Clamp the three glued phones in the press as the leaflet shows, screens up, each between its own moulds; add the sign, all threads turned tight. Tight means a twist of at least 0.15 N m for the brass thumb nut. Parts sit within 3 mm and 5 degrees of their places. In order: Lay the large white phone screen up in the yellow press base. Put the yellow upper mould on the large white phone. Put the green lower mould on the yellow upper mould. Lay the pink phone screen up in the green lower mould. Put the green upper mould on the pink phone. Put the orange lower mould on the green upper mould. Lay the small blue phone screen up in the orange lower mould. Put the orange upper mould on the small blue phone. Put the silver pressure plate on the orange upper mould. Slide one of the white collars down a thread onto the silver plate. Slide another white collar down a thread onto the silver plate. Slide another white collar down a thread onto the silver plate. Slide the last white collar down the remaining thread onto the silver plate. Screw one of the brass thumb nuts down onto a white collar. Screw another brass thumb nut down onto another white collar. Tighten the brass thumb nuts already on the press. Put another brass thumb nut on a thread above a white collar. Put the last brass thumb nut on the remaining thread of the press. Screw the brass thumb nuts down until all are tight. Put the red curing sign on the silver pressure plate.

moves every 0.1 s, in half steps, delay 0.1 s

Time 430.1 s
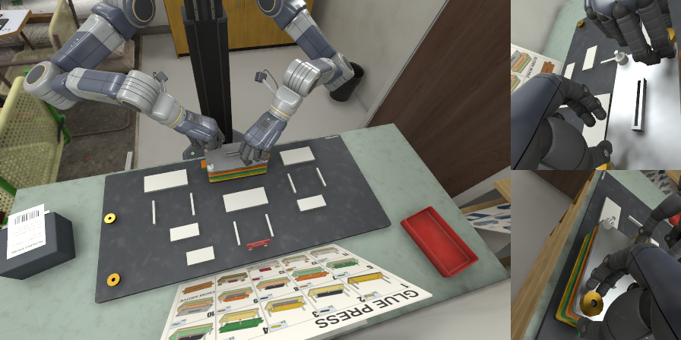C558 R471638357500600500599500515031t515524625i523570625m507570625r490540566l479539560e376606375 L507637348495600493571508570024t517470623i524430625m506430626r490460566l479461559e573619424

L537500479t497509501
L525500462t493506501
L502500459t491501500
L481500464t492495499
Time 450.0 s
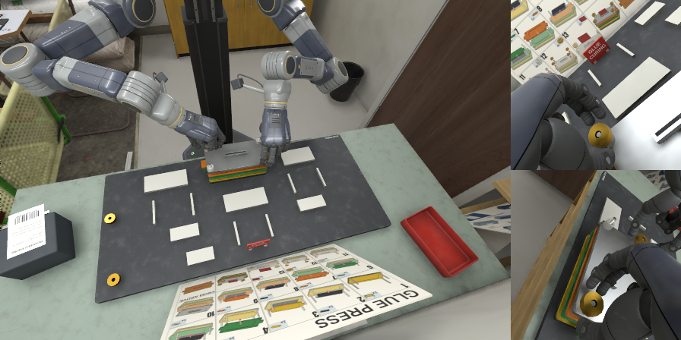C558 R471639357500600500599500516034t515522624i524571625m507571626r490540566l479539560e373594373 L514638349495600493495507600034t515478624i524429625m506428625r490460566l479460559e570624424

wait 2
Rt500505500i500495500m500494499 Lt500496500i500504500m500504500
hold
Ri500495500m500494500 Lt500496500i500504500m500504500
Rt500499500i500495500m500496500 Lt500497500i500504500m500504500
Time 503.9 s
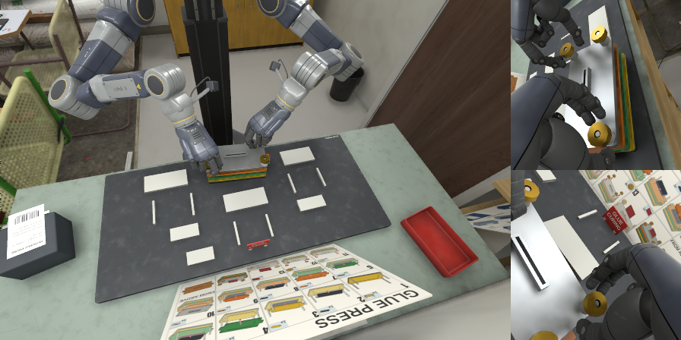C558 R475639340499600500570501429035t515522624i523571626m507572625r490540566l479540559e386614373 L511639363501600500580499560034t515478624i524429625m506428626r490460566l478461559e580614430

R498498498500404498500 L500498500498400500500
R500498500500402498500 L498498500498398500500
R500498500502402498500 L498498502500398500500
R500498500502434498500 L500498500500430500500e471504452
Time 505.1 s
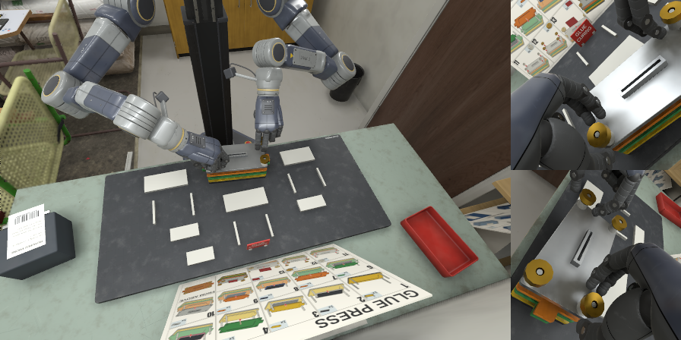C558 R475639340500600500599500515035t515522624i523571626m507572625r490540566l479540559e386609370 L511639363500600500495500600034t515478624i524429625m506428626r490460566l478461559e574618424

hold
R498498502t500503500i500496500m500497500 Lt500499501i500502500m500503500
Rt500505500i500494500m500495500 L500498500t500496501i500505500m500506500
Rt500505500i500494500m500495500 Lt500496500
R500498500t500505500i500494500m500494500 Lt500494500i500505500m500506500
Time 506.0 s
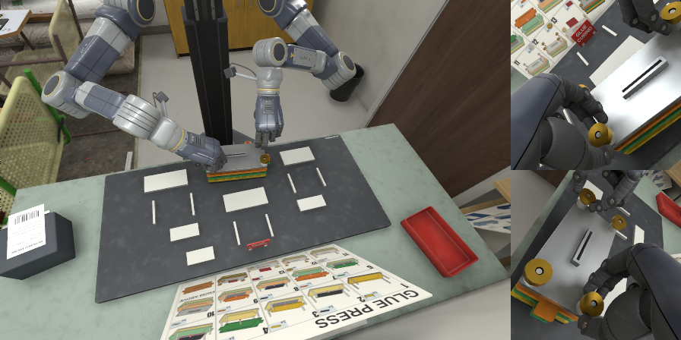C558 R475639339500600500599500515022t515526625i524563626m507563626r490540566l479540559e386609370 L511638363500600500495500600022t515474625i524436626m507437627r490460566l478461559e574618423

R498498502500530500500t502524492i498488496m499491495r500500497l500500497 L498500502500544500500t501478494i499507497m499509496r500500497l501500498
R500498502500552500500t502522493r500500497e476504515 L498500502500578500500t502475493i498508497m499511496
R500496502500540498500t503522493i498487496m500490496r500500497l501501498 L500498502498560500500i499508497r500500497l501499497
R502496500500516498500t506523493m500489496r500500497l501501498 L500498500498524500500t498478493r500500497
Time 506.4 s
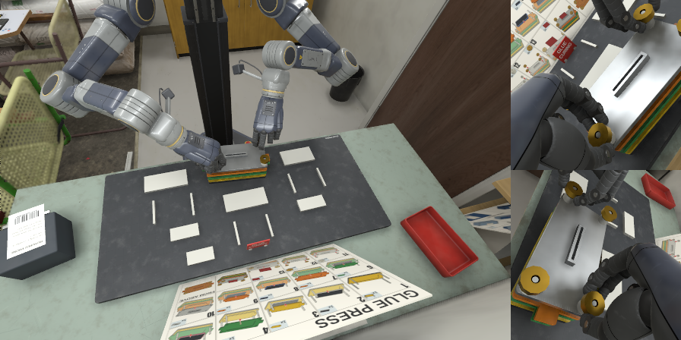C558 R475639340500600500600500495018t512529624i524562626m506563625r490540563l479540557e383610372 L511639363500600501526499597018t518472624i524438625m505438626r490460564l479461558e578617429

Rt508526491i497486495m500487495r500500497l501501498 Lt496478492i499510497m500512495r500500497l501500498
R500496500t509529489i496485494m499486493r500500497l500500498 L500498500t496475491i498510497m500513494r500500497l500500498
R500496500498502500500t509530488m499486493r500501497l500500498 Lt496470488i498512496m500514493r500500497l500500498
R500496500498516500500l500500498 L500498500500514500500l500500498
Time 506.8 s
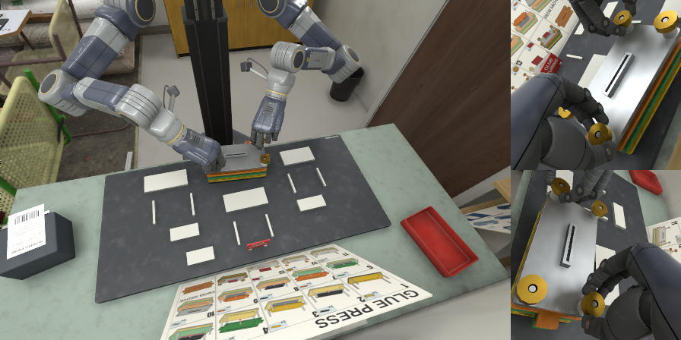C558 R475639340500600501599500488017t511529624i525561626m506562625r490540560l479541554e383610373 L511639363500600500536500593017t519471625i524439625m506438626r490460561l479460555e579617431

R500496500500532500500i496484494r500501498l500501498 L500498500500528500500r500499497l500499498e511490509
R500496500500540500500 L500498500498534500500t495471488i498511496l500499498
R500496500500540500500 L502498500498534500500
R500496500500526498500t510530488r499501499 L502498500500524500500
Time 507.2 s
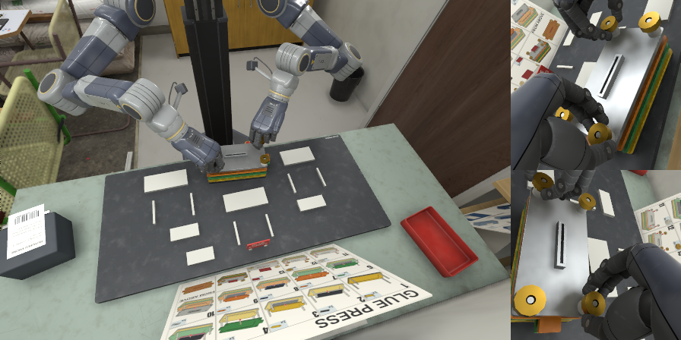C558 R475639340500600500595501468017t512530624i524561626m506562625r491541557l479541552e381611374 L511639363500600500552500586016t520470624i524439625m506439625r490459557l479459552e581615432

Lt492471489r499499499l500499499
hold
R500496502498500500500 Lt491471488r500498499
hold
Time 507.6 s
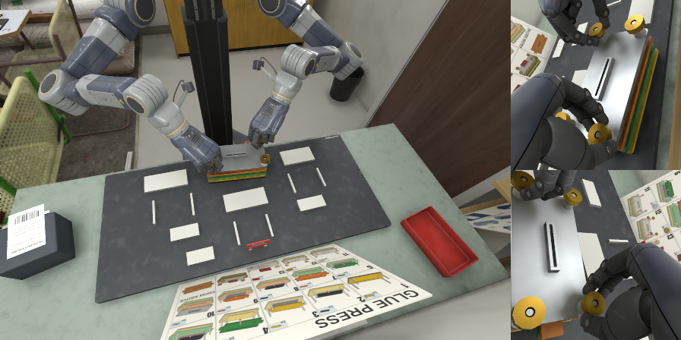C558 R475639340500600501591500458017t513529624i524562626m506562625r490542556l478542551e381611375 L511639363500600500560500580016t520470624i524439625m506439625r490458556l478458551e581615433

Lt490471488
R500496500500504500500 L502498500498502500500
R500496502500534500500 L502498500500516500500
R500496502500564500500t510530488i496482493r500501499e509500493 L502498500500534498500t489471488
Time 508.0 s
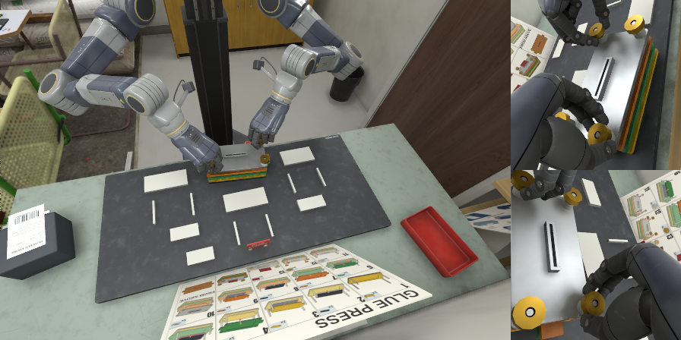C558 R475639339500600500590500457017t513529624i524562626m506562625r490542556l478542551e381611374 L511639363500600500561500580016t520470624i524439625m506439625r490457556l478458551e581615433

R500496500500550498500 L502498498500542498500
R500496500500520498500 L502498498500542500500
R500496502 L502498498498528500500t489471488i498511496
hold
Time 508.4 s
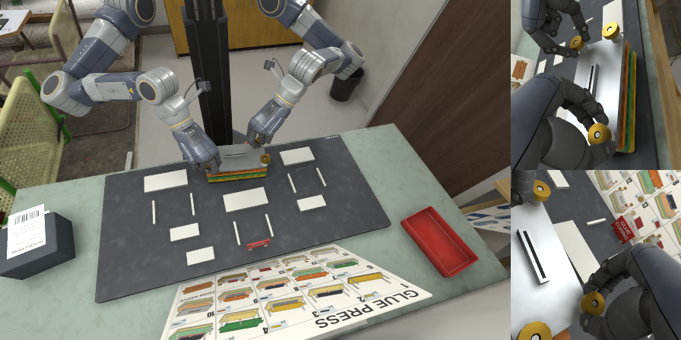C558 R475639339500600500572500431018t514529624i523562626m506562625r490543556l478542551e382612374 L511639363500600501580500560016t519470625i524439625m506438625r490457556l478458551e581614431

Lt488471487
hold
hold
hold
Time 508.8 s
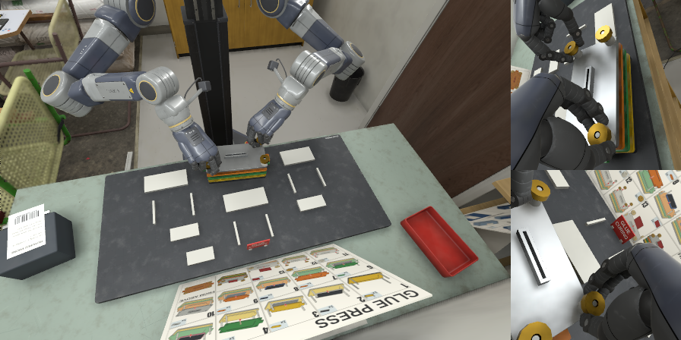C558 R475639339500600500572500431018t514529624i523562626m506562625r490543556l478542551e383612374 L511639363500600500583500556017t518471624i524439625m506438625r490457556l478458551e581614431

R502494502
R503492504
hold
hold
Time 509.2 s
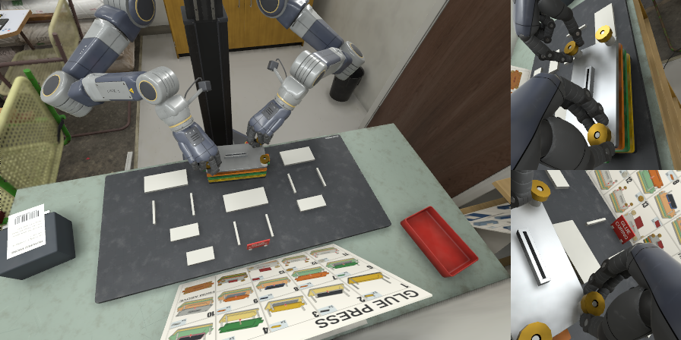C558 R475639340500600501572500431018t514529624i523562626m506562625r490543556l478542551e383612374 L511639363500600500583500556017t517471624i524439625m506438625r490457556l478458551e581614431

R501494504500538500500
R501494504500568500500t511530488
R502492502498550500500
R502492502498520500500
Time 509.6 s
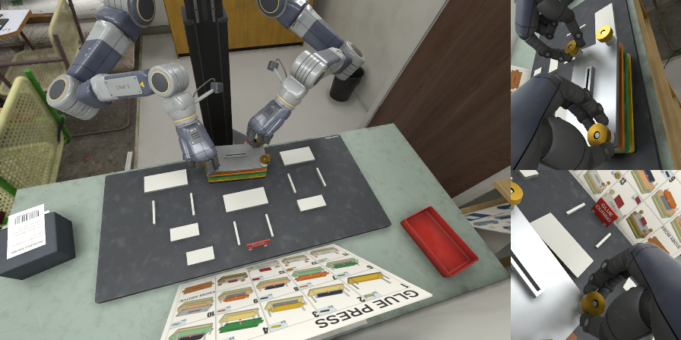C558 R475639340500600501549501413018t514529624i523562626m506562625r490543556l478542551e387613372 L511639363500600500583500556017t517471624i524439625m506438625r490457556l478458551e581614431

hold
hold
R502494502500538500500e530492482
R502494502500568498500
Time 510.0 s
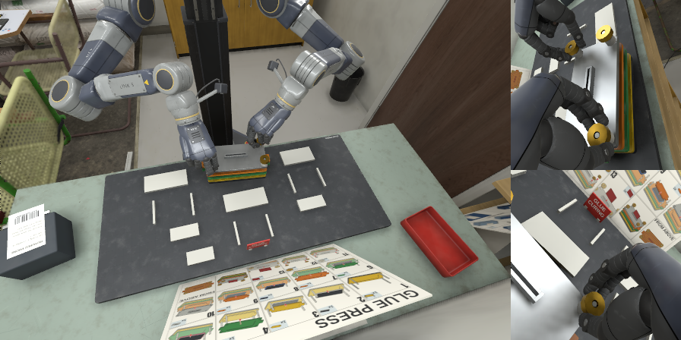C558 R475639340500600501542501409018t515529624i523562626m506562625r490543556l478542551e388613371 L511639363500600500583500556017t516471624i524440625m506438625r490457556l478458551e581614431

R503492504498550498500
R503492504498520500500
Li499509497m500514494
hold
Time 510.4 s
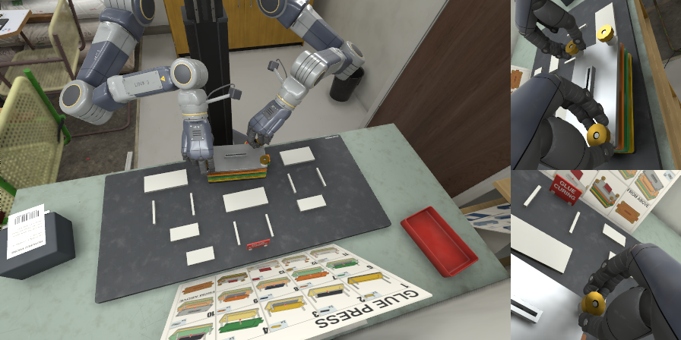C558 R475639340500600501514501401018t515529624i523562626m506562625r490543556l478542551e396613368 L511639363500600500583500556017t515471624i524440625m506438625r490457556l478458551e581614431

hold
hold
hold
hold
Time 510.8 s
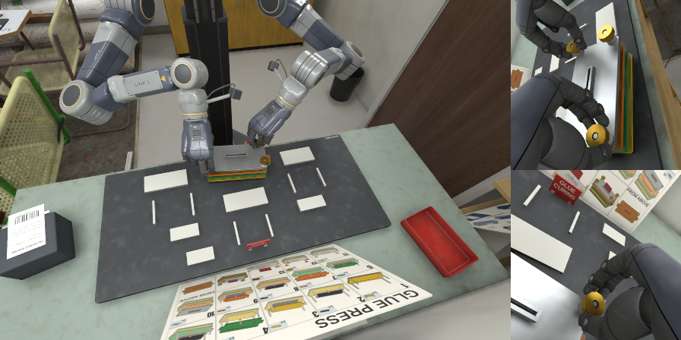C558 R475639340500600501514501401018t515529624i523562626m506562625r490543556l478542551e396613368 L511639363500600500583500556017t514471624i524441624m506437626r490457556l478458551e581614431

hold
R502494500498536500500
R502494500498568500500e570496478
R502494502498552500500t508530488m500487494 Lt496472488i498505498m500517492
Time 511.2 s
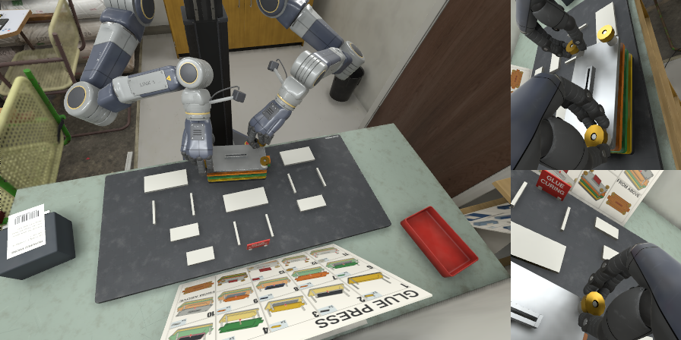C558 R475639340500600500496500400018t515529624i523562626m506562625r490543556l478542551e400613367 L511639363500600500583500556016t511470624i524443624m506436626r490457556l478458551e581614431

hold
hold
hold
Rt505516496i499490497m499492497 Lt498485496i500502500m499509497
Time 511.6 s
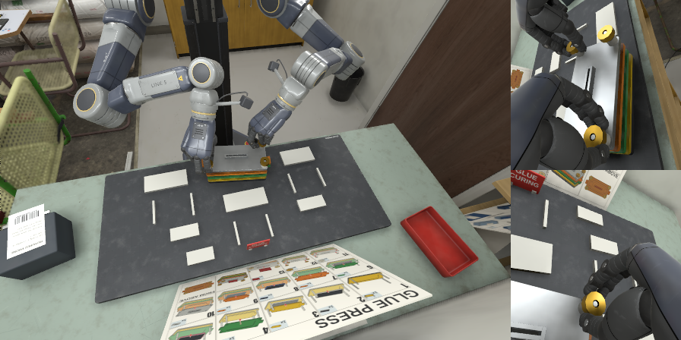C558 R475639340500600500481500402018t514529624i523562626m507563625r490543556l478542551e406613365 L512639363500600500583500556016t511471624i523443623m508436626r490457556l478458551e581614431

R502494500t499500500i500499500m499500500 L498498502t501500500i501500500m499500500
Rt500499500i500502500m500501500 Lt500501500i500498500m500499500
Rt501498500i499503500m501503500 L498500502t500502500i500497500m500497500
Rt502498500i499504500m501503500 L498500502t500503499i500496500m501497499
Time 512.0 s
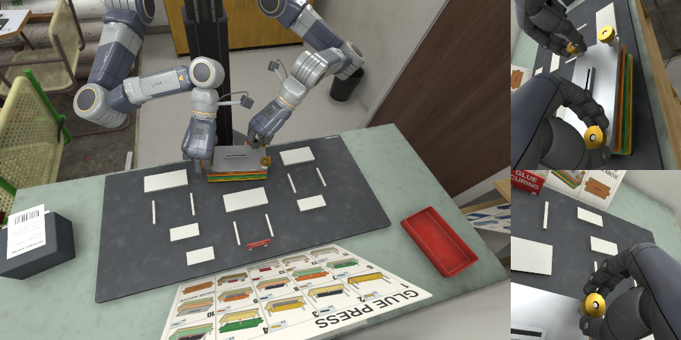C558 R475639340500600500481500402023t513526625i523564626m506565626r490543556l478542551e406612365 L511639363500600499583501556020t511473624i524442624m507434627r490457556l478458551e581614431

Rt501494499i500509499m500507499r500499502l500499502 Lt501506500i500491501m500493499r500501502l500501501
Rt501494499i500507499m500507499r500497503l500498504 Lt503505500i500490501m500495499r500503503l500500503
Rt501497500m500503500r500498506l500499503 Lt503502500i500492501r500501505l500501503
Rt501500500i501501500r500499504l501498503 Lt502500500m499500500r500501504l501502506
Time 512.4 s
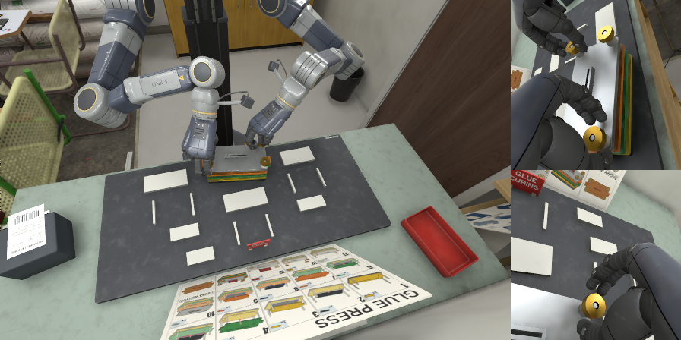C558 R475639340500600500481500402036t514521624i523572625m506572625r490540558l478540554e406612365 L511639363500600500583500556033t513478624i524432625m507428625r490459558l478459553e581614431

Rm500499500l501498503 Li500498500m499501500
Rt500501500i501499500r500500502l501499503 Lr500500502l500500503
Ri500499500r500500502 Lr500500502l500500502
Rr500500502 Lt501500501
Rr500500502l500500501 Li500499501r500500502
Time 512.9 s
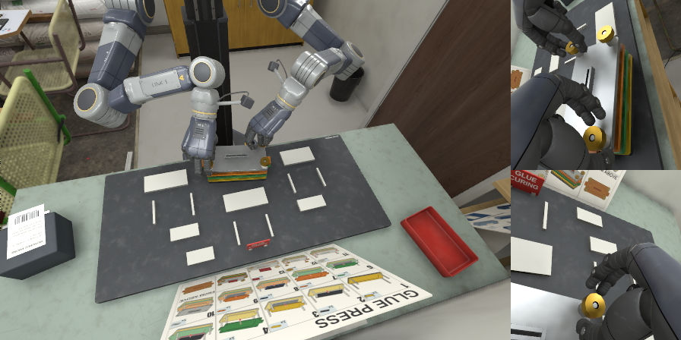C558 R475639340499600500481500402035t515522624i524571625m506571625r490540563l479539558e406612365 L511639363500600500583500556034t514478624i524429625m506428625r490459563l478460559e581614431

R499500504r500500502l500500501 Lt501500500r500500502
R499500506r500500502l500500501
R499498504500478500500 L498494502r500500502
R498498502502436500500 L498484502r500501501e505484491
R496498503502408500500 L498478502
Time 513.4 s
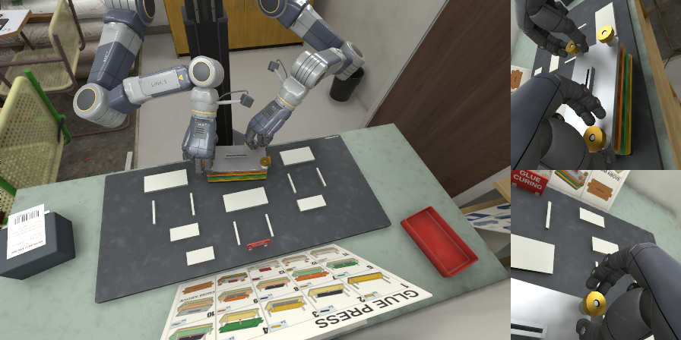C558 R475639340499600500488500401034t515522624i524571625m506571625r490540566l478539559e405613365 L512639363500600500583500556034t515478624i524428626m506428625r490459565l478461559e581613431

R496498503500400498500e408496535 L498478502
R498498502500400498500 L498484502
R498498502500402498500
R500498500500404498500e458486518
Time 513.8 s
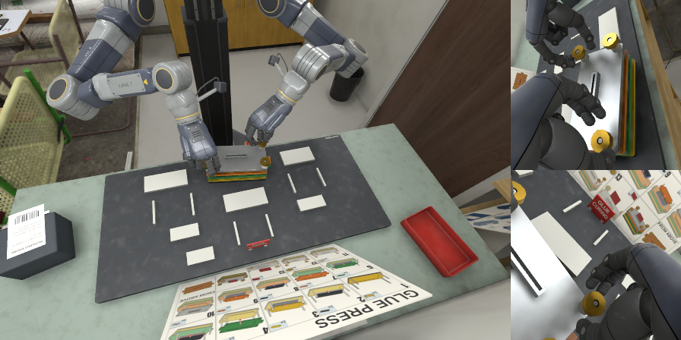C558 R475639340499600501557501418034t515522624i524571625m506571625r490540566l478539559e386612371 L511634363500600499583500556034t515478624i524428626m506428625r491460566l479461559e582610430

R500498500500406498500
R500498500500404498500
R500496500500402498500
R500496500502416498500
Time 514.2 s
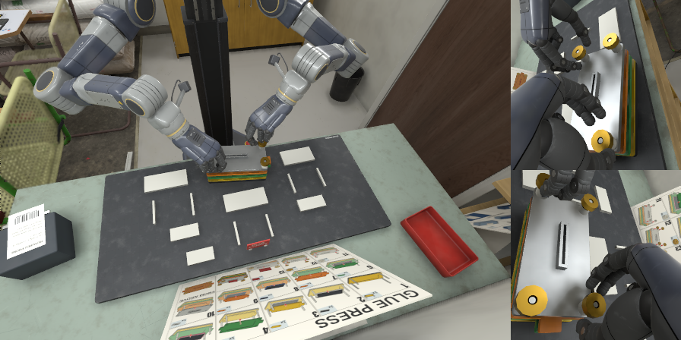C558 R475639340499600500597501477034t515522624i524571625m506571625r490540566l478539559e381609373 L511634363500600500583500556034t515478624i524428626m506428625r491460566l479461559e582610430

R500498502500454498500
R500498502500486498500
hold
hold
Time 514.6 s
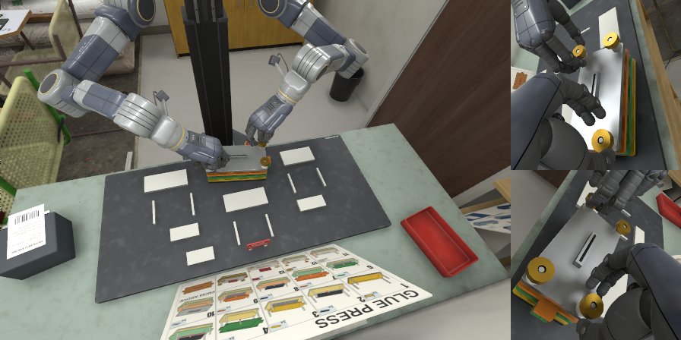C558 R475639340500600500599500516034t515522624i524571625m506571625r490540566l478539559e386608370 L511634363500600500583500556034t515478624i524428626m506428625r491460566l479461559e582610430

hold
hold
R498502502
R498504502
hold
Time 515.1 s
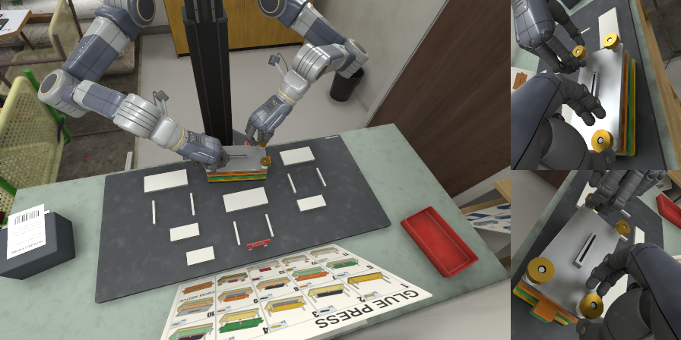C558 R475639340500600500599500516034t515522624i524571625m506571625r490540566l478539559e386608370 L511634363500600500583500556034t515478624i524428626m506428625r491460566l479461559e582610430

hold
R500498500t500502500i500497500m500498500
Rt500504500i500495500m500495500
R498498500t500504500i500495500
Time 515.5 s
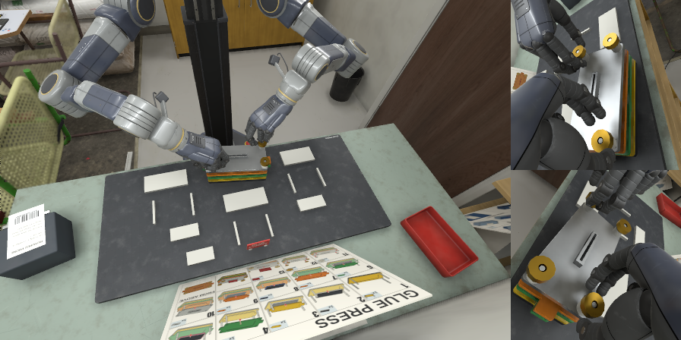C558 R475639340500600500599500516032t515523624i524569625m506570625r490540566l478539559e386608370 L511634363500600500583500556034t515478624i524428626m506428625r491460566l479461559e582610430

Rt500504500i500495500m500495500
Rt500503500i500495500m500495500
R500498502t500504500i500495500m500495500
Rt500499500i500499500m500498500
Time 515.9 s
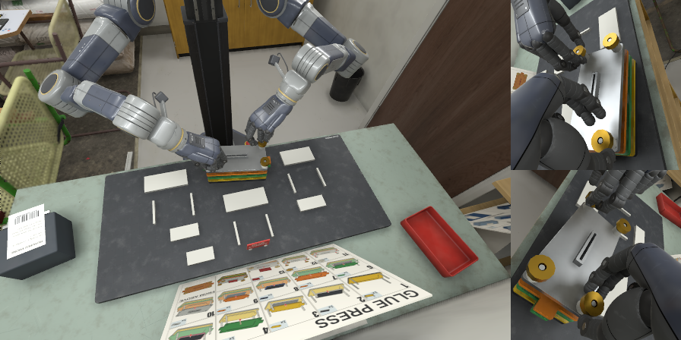C558 R475639340500600500599500516023t515526624i524564626m506564626r490540566l478539559e386608370 L511634363500600500583500556034t515478624i524428626m506428625r491460566l479461559e582610430

R500498502500506500500t501510497i499495498m500496498r500500499
R498498502500532500500t502522493i498490496m499491495r500500497l501501498e483498508
R498498502500554500500t503530489i498486495m499487494
R498498502498540500500r500500497l501501497 L498498502
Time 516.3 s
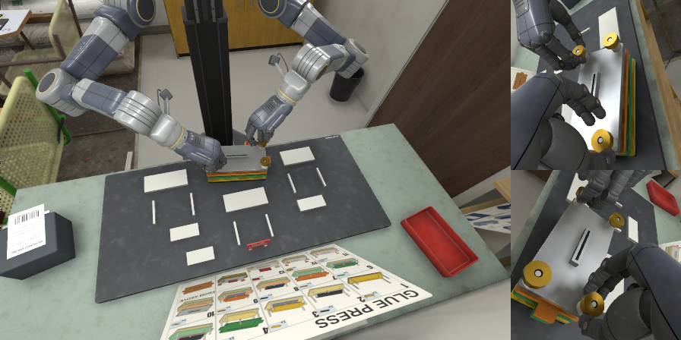C558 R475639340500600501600500499019t514528624i524562625m506563625r490540564l479539558e384608371 L511634363500600500583500556034t515478624i524428626m506428625r491460566l479461559e582610430

Ri497486495m500487495r500500497
Rt508527490r500500497l500500498
Rm500486494r500500497l500500498
R500496500500504500500
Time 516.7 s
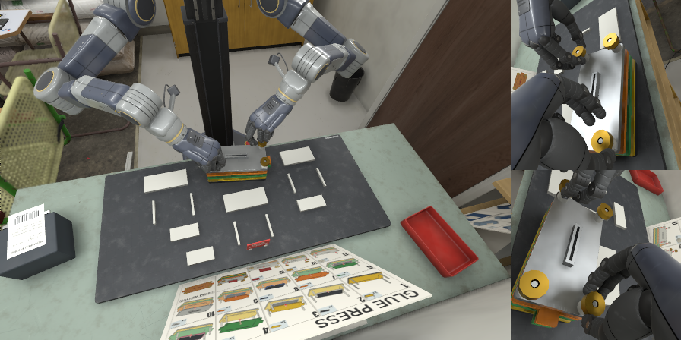C558 R475639340500600500599500488018t512529623i525561625m506563625r490540561l479540555e381609373 L511634363500600500583500556034t515478624i524428626m506428625r491460566l479461559e582610429

R500498500500518500500t509528490m499487494r500501497l500501498
R500498500500534500500
R500498500500544500500l500501498
R500498502500542500500t511528490r500501498l500501498e494496503
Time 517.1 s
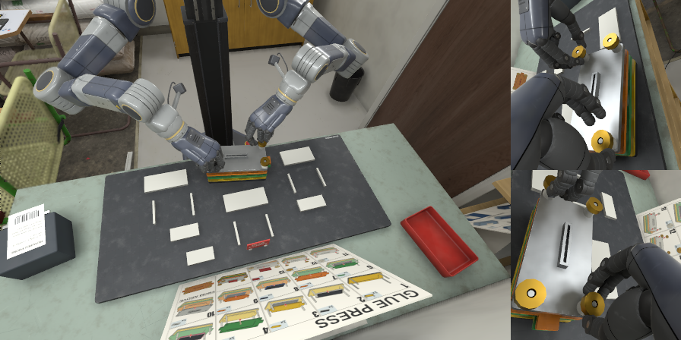C558 R475639340500600500596500471017t511529624i524562625m506561624r490541558l478541553e381609373 L511634363500600500583500556034t515478624i524428626m506428625r491460566l479461559e582610429

R501498504500526500500
hold
Rt514528489i497486495r499502499
hold
Rt512521493i498489496m500491496r500501500
Rt504507499i499496499m500497499r500499500
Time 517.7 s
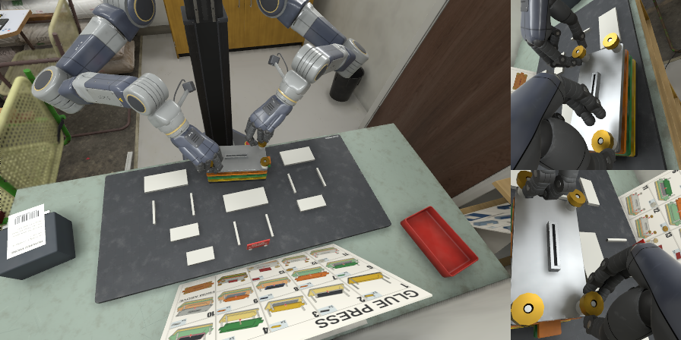C558 R475639340500600500590500456017t509529623i524561625m506562624r490543556l478542551e380609374 L511634363500600500583500556034t515478624i524428626m506428625r491460566l479461559e582610429

R501500504t500499500i500501500m500501500
Rt500498500i500502500m500502500r500499500
Rt501497500i500503500m500503500
Rt501497500i500504500m500504500
Rt504494500i500507500m500507500r500499502l500499504
Rt505496500r500499506l500499503
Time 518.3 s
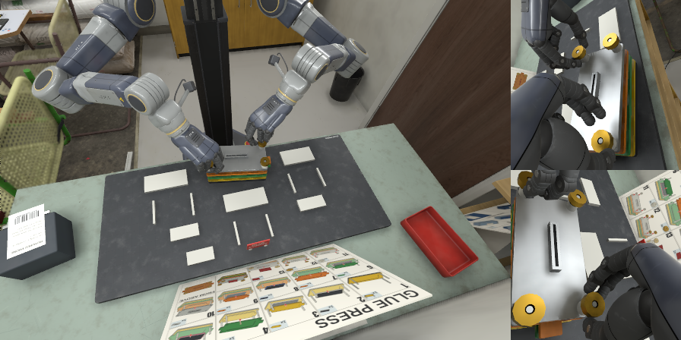C558 R475639340500600500590500456024t509526624i524565625m506565625r490542556l478542551e380609374 L511634363500600500583500556034t515478624i524428626m506428625r491460566l479461559e582610430

Rt504498501m500504501l501498506
Rl500500503
Rt501500500i499501500r500500502l500500503
Rr500500502l500500502
